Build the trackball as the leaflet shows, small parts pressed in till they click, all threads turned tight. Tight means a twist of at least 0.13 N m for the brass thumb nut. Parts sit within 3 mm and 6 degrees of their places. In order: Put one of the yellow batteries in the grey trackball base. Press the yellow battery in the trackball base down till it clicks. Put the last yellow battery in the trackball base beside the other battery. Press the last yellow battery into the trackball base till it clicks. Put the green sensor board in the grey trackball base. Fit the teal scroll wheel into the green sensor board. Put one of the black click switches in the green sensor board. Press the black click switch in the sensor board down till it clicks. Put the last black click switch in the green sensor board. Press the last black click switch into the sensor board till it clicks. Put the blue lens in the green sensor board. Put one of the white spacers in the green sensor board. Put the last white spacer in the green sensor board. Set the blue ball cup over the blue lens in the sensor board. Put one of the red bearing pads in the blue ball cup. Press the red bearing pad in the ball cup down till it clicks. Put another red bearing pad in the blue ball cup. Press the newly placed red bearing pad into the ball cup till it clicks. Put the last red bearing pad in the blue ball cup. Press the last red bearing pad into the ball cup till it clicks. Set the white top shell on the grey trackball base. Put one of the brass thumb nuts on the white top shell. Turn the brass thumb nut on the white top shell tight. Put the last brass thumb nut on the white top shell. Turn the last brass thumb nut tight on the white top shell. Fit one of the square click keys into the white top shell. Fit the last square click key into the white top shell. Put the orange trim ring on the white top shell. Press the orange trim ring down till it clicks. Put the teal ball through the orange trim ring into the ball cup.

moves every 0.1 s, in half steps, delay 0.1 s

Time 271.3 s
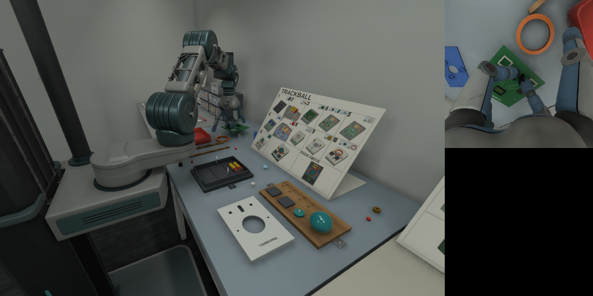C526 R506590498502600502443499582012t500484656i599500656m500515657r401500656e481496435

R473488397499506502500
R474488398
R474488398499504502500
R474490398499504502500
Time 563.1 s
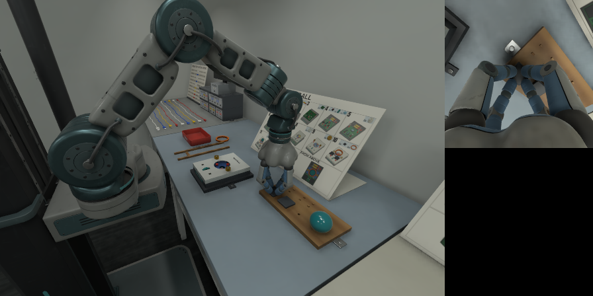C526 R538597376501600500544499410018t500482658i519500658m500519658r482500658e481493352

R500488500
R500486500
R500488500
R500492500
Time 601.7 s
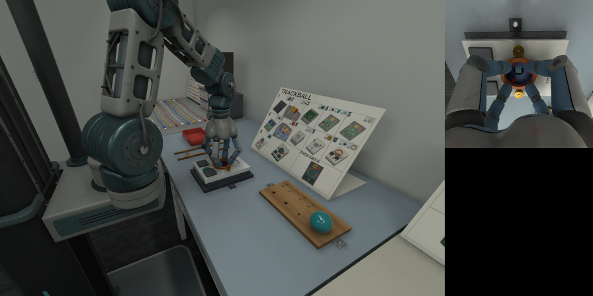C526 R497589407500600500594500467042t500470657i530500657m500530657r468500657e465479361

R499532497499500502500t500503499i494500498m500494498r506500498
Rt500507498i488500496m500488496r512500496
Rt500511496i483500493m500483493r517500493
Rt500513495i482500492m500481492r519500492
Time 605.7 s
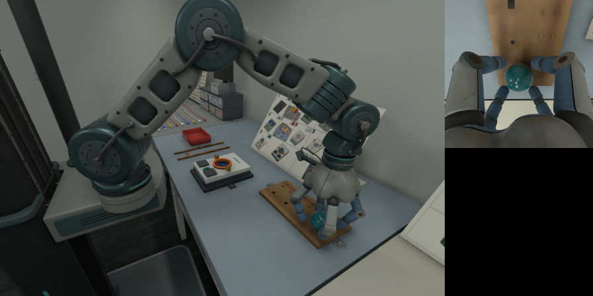C526 R558595341500600500595500468064t500458658i541500657m500541657r459500658e495495339

hold
hold
Rt500505500i495500500m500496500r506500500
hold
Rt500505500i495500500m500496500r506500500
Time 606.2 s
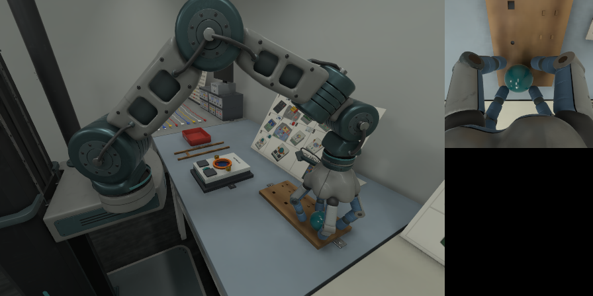C526 R558595341500600500595500468062t500459658i540500657m500540657r460500658e495495339

Rt500505500i495500500m500496500r506500500
Rt500505500i495500500m500496500r506500500
Rt500505500i495500500m500496501r501500500
Rt500500499i500500499m500496500
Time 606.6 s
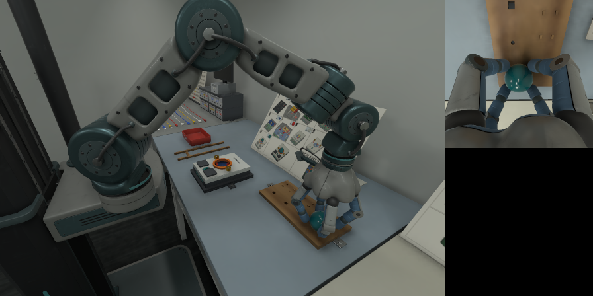C526 R558595341500600500595500468050t500466658i534500658m500535657r466500658e495495339

Rt500503499i495500499m500496499r507500498
Rt500507498i491500497m500492497r513500496
R500500500t500507498i490500497m500492497
Rm500492497
hold
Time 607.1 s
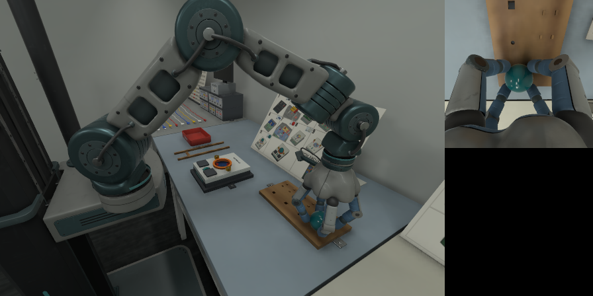C526 R558595341500600500595500468048t500467657i533500657m500534657r467500658e495495339

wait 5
R500496500
R500494500
R500490500
R500488500
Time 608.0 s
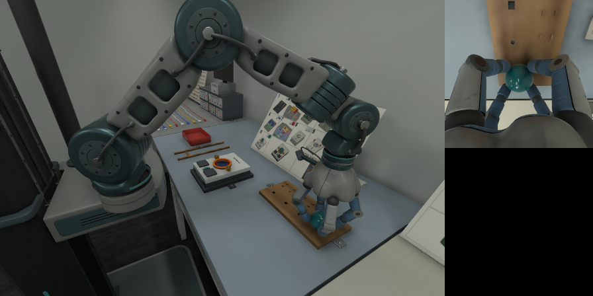C526 R558595341500600500595500468048t500467657i533500657m500534657r467500658e495495339

R500486500
R500488500
hold
hold
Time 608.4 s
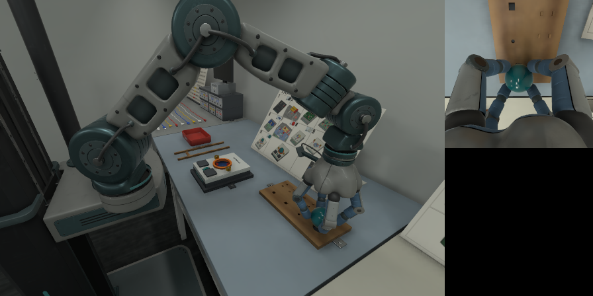C526 R558592341500600500595500468048t500467657i533500657m500534657r467500658e494494339

hold
R494484506
R487472516
R467472537
R448482556
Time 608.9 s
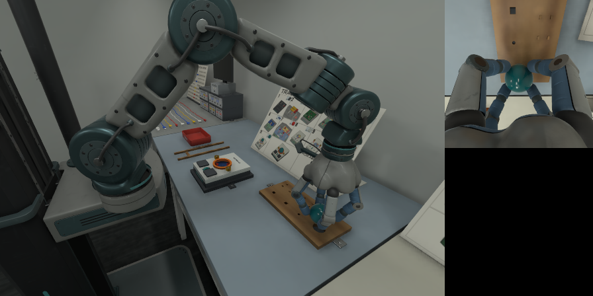C526 R557589342500600500595500468048t500467657i533500657m500534657r467500658e492492340

R436486570
R433488575
R430488576499500502500
R430488576e453478520
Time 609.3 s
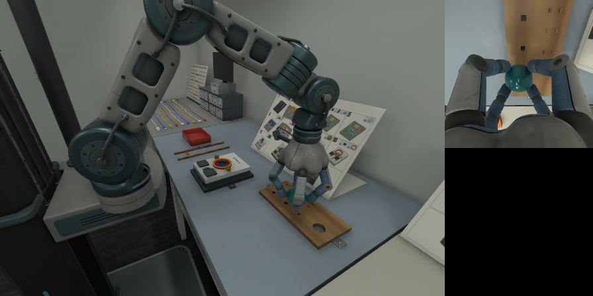C526 R544586356501600500595499468048t500467657i533500657m500534657r467500658e482485344

R430486576e455484517
R430488576
R432488577
R432488577
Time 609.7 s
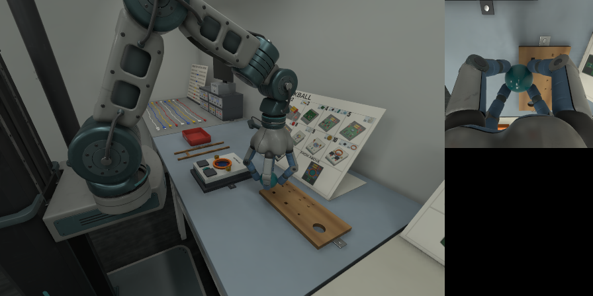C526 R529584372501600499595499468048t500467657i533500657m500534657r467500658e472481349

R432488577
R430488576
R430488576501502503500
R433488575m500491497
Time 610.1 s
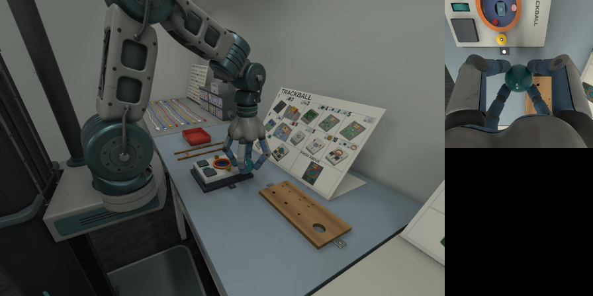C526 R514581389501600499595499468048t500467657i533500657m500534657r467500658e465478352

R437488573
R440492566
R458506546
R476520524
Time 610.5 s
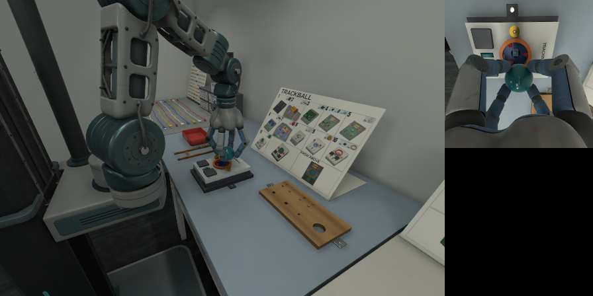C526 R500579404500600500594500467048t500467657i533500657m500534657r467500658e462476356

R491518509
hold
hold
hold
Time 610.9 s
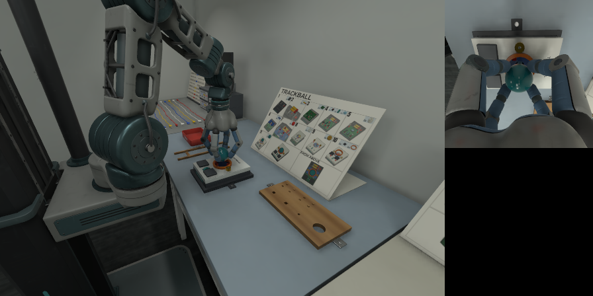C526 R497582407500600499594500467048t500467657i533500657m500534657r467500658e463477358

hold
R502510501
R504520502e502510510
R502522501
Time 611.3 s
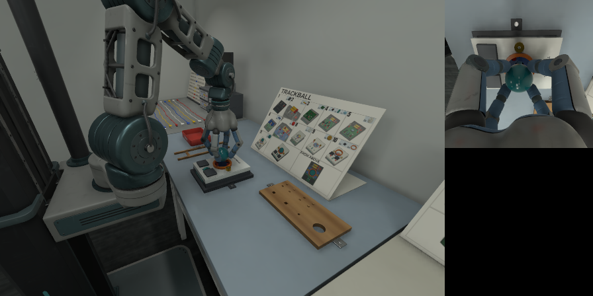C526 R497583407500600500594500467048t500467657i533500657m500534657r467500658e463477358

R498520499
R500518500
R502516501501500498500
R500508500
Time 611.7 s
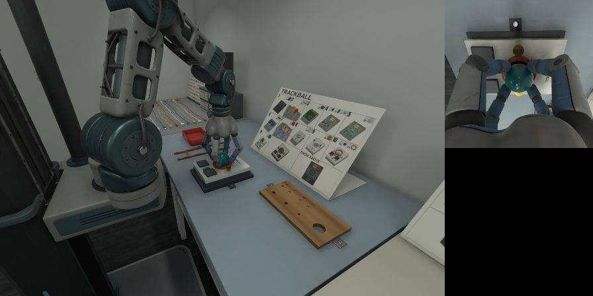C526 R497588408500600500594500467048t500467657i533500657m500534657r467500658e464479361

hold
hold
Rt500503499i495500498m500495498r506500498
Rt500501500i499500500m500501500r500500501
Rt500498500i502500500m500502500r498500500
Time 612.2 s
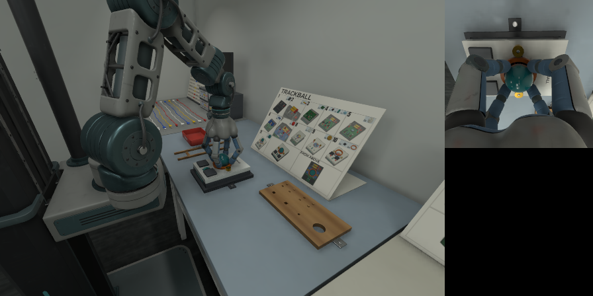C526 R497589408500600500594500467048t500467657i533500657m500534657r467500658e464479361

Rt500495500i504500500m500504500r496500500
Rt500489500i510500500m500509500r490500499
Rt500491500m500507500
Rt500495500i506500500r494500499
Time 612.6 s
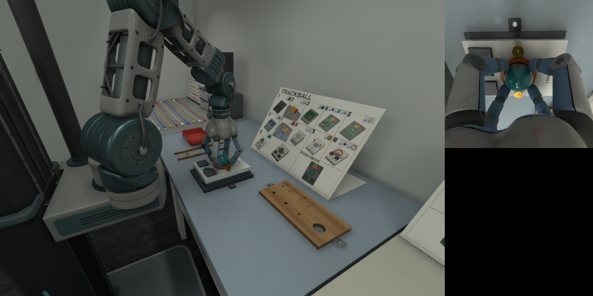C526 R497589408500600500594500467058t500462657i538500658m500539658r462500658e464479361

hold
R500492500
R500476500r501500500
R500460500
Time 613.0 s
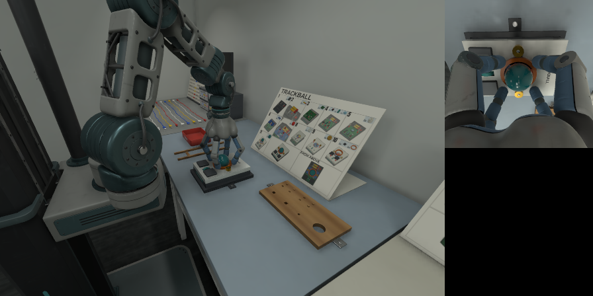C526 R497588408500600500594500467068t500457657i544500658m500543658r456500657e464479361

R500448500
R500444500
R500442500
R500442500
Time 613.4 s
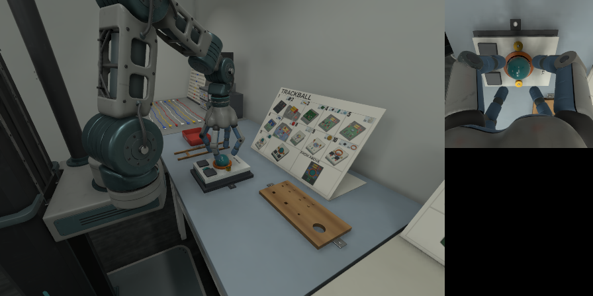C526 R497578408501600500594500467068t500457657i544500658m500543658r457500657e461477356

R500442500
R500446500
R500454500
R502468501
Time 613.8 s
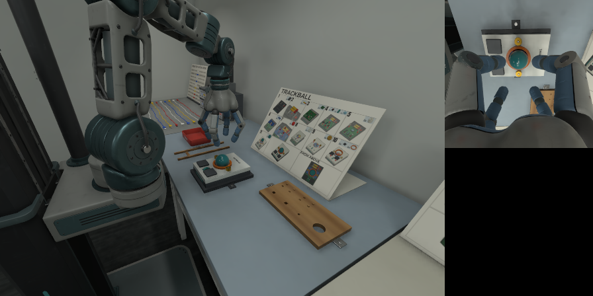C526 R497565407501600500594500467068t500457657i544500658m500543658r457500658e458475352

R500486500
hold
hold
hold
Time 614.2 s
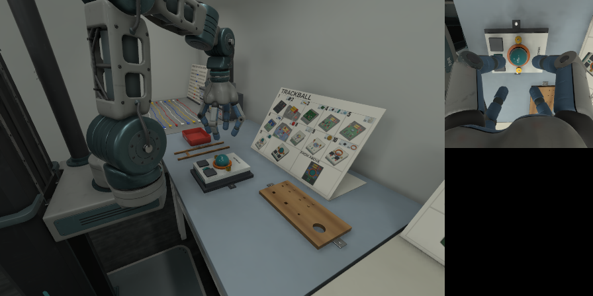C526 R497561407500600500594500467068t500457657i544500658m500543658r457500658e458475351

hold
hold
hold
hold
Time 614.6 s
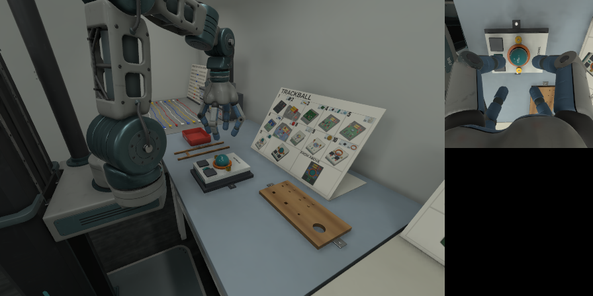C526 R497561407500600500594500467068t500457657i544500658m500543658r457500658e458475351

hold
hold
hold
hold
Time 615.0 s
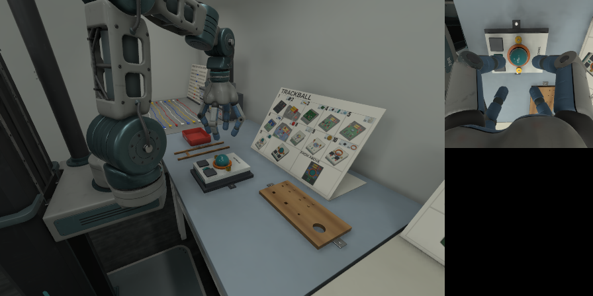C526 R497561407500600500594500467068t500457657i544500658m500543658r457500658e458475351

done
